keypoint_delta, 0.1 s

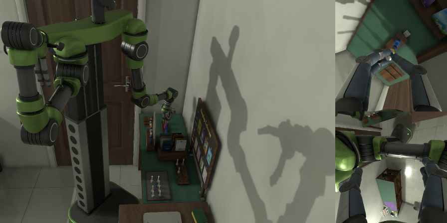R -393 462 908, 1 90 43, 8 42 -90, 126, tips 0 -75 146, 12 74 147, -12 74 147. L 120 1279 1770, 16 97 18, -66 24 -72, 2, tips 0 10 146, 12 -9 147, -12 -10 147. Base. Camera 2165, 5 56 82, 100 -9 0

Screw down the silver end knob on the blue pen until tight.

R500500500 L500500500503499503497501497t500499500i500498503m500504500 B500500500
